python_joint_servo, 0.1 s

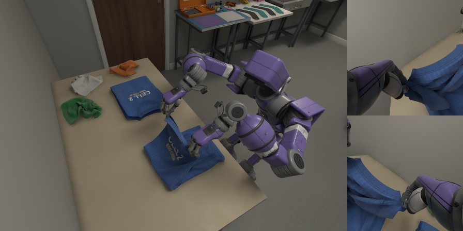R joints 152 36 -86 95 -112 81 -121, 644 -110 1022, 21 0 -98, 98 0 21, 0, tips 15 47 121, 23 55 125, 5 54 124, -12 50 122. L joints 133 33 -59 95 54 -95 50, 645 118 1023, 21 0 -98, -98 0 -21, 0, tips 15 -46 120, 19 -59 126, 4 -58 125, -12 -51 122. Torso joints 225. Base. Camera 948 464 1697, -34 -59 -73, -88 48 2
right.servo_j([2.647, 0.635, -1.494, 1.653, -1.950, 1.413, -2.108])
right.gripper.move(0.000)
right.move_thumb(0.015, 0.047, 0.121)
right.move_index(0.023, 0.055, 0.125)
right.move_middle(0.005, 0.054, 0.124)
right.move_ring(-0.012, 0.050, 0.122)
left.servo_j([2.327, 0.568, -1.031, 1.652, 0.947, -1.663, 0.877])
left.gripper.move(0.000)
left.move_thumb(0.015, -0.046, 0.120)
left.move_index(0.019, -0.059, 0.126)
left.move_middle(0.004, -0.058, 0.125)
left.move_ring(-0.012, -0.051, 0.122)
torso.move(0.225)
base.move(0.000, 0.000, 0.000)

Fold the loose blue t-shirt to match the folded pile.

right.servo_j([2.646, 0.634, -1.494, 1.651, -1.951, 1.412, -2.108])
right.move_thumb(0.020, 0.074, 0.105)
right.move_index(0.019, 0.033, 0.115)
right.move_middle(0.005, 0.045, 0.120)
left.servo_j([2.327, 0.569, -1.031, 1.651, 0.948, -1.662, 0.876])
left.move_thumb(0.020, -0.072, 0.106)
left.move_index(0.020, -0.035, 0.115)
left.move_middle(0.005, -0.047, 0.119)
left.move_ring(-0.012, -0.052, 0.122)
base.move(-0.012, 0.000, -0.001)
